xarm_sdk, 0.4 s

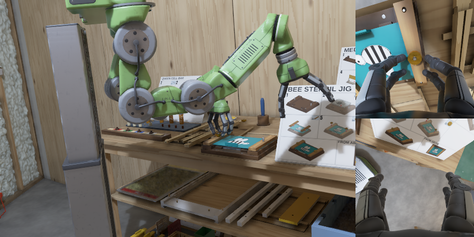R 580 -197 247, 34 0 -94, 83 -47 30, 126, tips 18 -74 147, 18 74 147, -18 74 147, -18 -74 147. L 443 295 65, 0 0 -100, -46 89 0, 37, tips 19 27 146, 18 -26 147, -18 -26 146, -18 26 146. Base. Camera 33 -1184 461, 14 97 -20, 98 -17 -10
right.set_servo_cartesian([579.9, -197.0, 246.6, 162.1, -9.2, 63.5])
right.set_gripper_position(850)
right.move_thumb(18.4, -73.9, 146.6)
right.move_index(18.4, 73.8, 146.7)
right.move_middle(-18.4, 73.7, 146.7)
right.move_ring(-18.4, -73.8, 146.7)
left.set_servo_cartesian([443.4, 295.3, 64.8, 180.0, 0.1, -152.8])
left.set_gripper_position(251)
left.move_thumb(18.7, 26.8, 146.3)
left.move_index(18.4, -26.4, 147.0)
left.move_middle(-18.4, -26.3, 146.3)
left.move_ring(-18.4, 25.8, 146.2)
base.move(0.0, 0.0, 0.0)

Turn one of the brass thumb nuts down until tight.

right.set_servo_cartesian([579.6, -196.9, 246.5, 162.1, -9.2, 63.5])
right.move_thumb(18.4, -73.8, 146.7)
right.move_index(18.4, 73.6, 146.7)
right.move_middle(-18.4, 73.6, 146.7)
right.move_ring(-18.4, -73.6, 146.7)
left.set_servo_cartesian([430.3, 304.4, 64.3, 179.9, 0.0, -100.7])
left.set_gripper_position(254)
left.move_thumb(18.7, 27.4, 146.8)
left.move_index(18.4, -26.6, 147.0)
left.move_middle(-18.4, -25.8, 146.4)
left.move_ring(-18.4, 25.7, 146.1)
base.move(-0.1, 0.0, 0.0)
